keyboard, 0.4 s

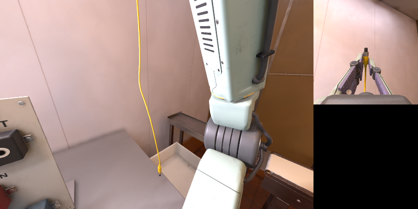R -42 -285 313, -24 -47 85, 96 -2 26, 13. Base. Head -22 19. Camera 1354, 0 33 94, 100 0 0

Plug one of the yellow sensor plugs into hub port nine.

> f1 x13
